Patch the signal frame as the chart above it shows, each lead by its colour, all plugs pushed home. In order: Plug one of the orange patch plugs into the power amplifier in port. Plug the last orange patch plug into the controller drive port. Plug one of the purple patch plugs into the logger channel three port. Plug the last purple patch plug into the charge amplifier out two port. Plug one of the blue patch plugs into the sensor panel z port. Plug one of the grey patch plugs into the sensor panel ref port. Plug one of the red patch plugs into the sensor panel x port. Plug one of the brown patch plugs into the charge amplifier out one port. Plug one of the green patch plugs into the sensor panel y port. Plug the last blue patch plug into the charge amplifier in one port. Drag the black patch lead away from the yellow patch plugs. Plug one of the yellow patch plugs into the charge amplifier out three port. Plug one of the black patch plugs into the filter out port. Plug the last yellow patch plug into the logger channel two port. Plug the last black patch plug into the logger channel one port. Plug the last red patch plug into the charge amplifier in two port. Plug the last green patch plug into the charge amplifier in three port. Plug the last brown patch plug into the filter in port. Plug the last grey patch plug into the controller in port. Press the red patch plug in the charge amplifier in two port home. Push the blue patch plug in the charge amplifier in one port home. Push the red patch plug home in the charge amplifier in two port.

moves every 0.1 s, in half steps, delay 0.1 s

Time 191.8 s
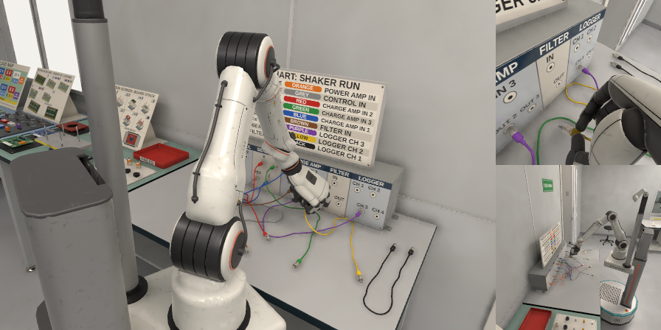C524 R556662524497591540591519464000t524553654i526581656m509564589r486561579l469559572e502527431

R497528525499542488500
R498516513499524493500
hold
hold
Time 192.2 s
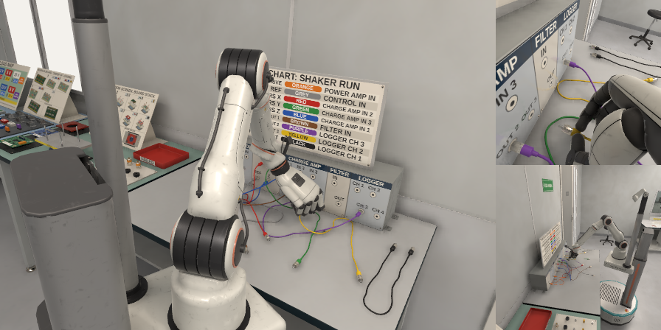C524 R556667529513592538580513441000t524553654i526581656m509564589r486561579l469559572e500536446

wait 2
R499498497
hold
R500496496
hold
Rt502515493i503484490
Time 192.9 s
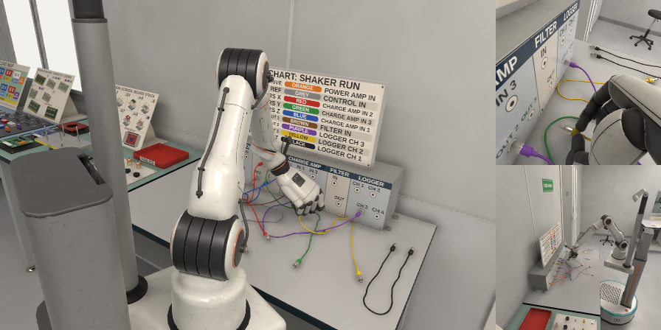C524 R556667528512592538580513442000t524553654i526581656m509564589r486561579l469559572e500536445

R501498498
hold
R505498507497500501500
R514496521496498504500
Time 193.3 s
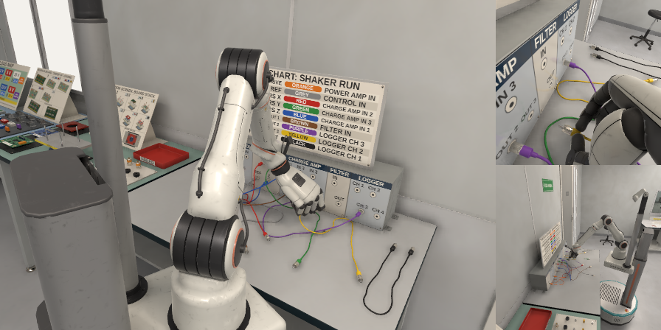C524 R556667528512592537580513442000t524553654i526580656m509564589r486561579l469559572e501536446

R522496531496498504500
R527494536496498503500
R524496532497498501500
R517496524
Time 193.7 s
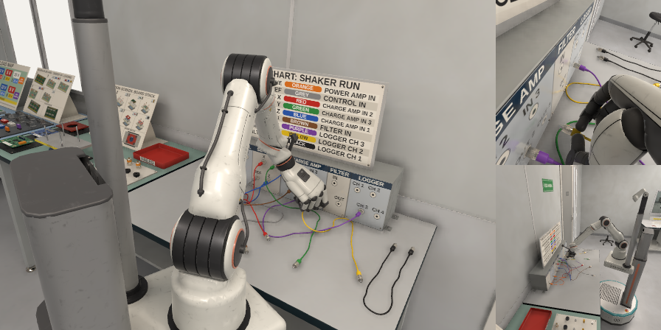C524 R560667534510593534581513442000t524553654i526580656m509564589r486561579l469559572e503540449

R511498514
R508496511
R505496507
R503496504
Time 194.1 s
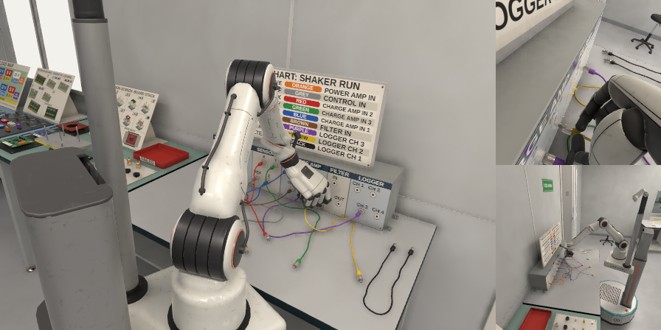C524 R563667539509594534581513442000t524553654i526580656m509564589r486561579l469559572e505543452

R503496504
hold
hold
hold
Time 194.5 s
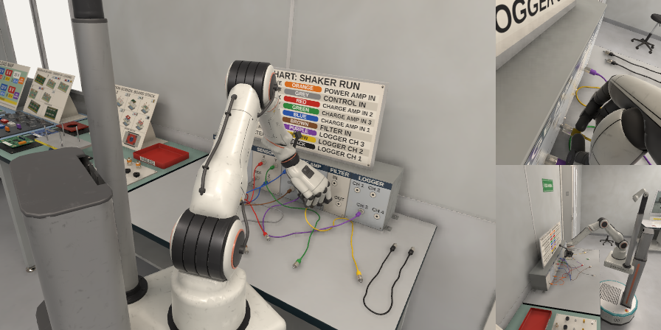C524 R564667539510594534581513442000t524553654i526580656m509564589r486561579l469559572e505543452

hold
R503494504t503518491i504480487
R504494506t503519491
R506494510i504479487
R507492512t503519490i503479486
